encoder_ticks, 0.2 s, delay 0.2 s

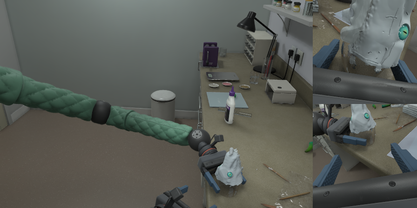R joints 63 7 -79 76 -102 13 -16, 860 374 73, 33 92 -20, 94 -34 0, 96. L joints 28 53 -23 81 116 -38 116, 921 523 35, 75 -61 -26, -63 -78 0, 94. Torso joints 579. Camera 1028 -188 650, -43 80 -43, 88 47 0
2769,2124,1152,2917,885,2192,1864,96,2363,2652,1787,2968,3373,1621,3368,94,579

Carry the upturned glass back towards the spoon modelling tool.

2769,2123,1152,2917,885,2192,1864,96,2363,2652,1787,2968,3373,1620,3369,69,579
